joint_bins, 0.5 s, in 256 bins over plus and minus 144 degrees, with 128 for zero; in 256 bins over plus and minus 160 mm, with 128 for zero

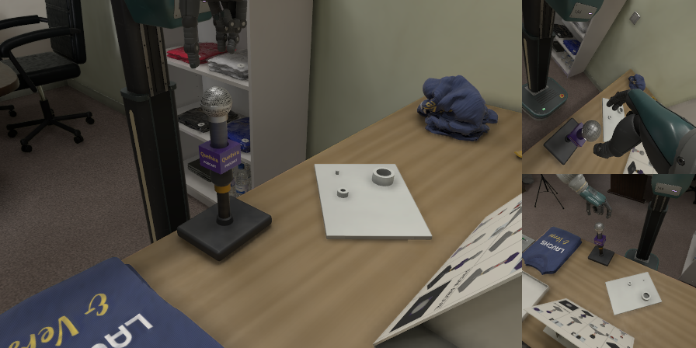R joints 125 73 -116 101 -44 84 105, 423 -267 353, 0 1 -100, -18 98 0, 76, tips 15 1 124, 24 92 125, 6 92 125, -10 40 66, -21 39 60. Torso joints 760. Camera 884 -742 519, -53 68 -51, 80 60 -1

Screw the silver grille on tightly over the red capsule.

done
